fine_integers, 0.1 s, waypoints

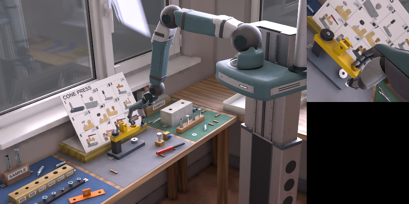R 315 -488 133, 1 -2 -100, 44 -90 2, 39, tips 15 19 124, 23 72 125, 6 73 125. Base. Camera 1152 1265 1070, -43 -81 -39, -87 49 -5
31517,-48816,13254,30408,6986,118,3874,1468,1874,12425,2311,7188,12475,600,7308,12466,0,0,0

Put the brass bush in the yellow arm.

31223,-48655,12300,30672,6981,76,4135,1479,1885,12427,2338,7704,12583,618,7524,12658,6,0,5
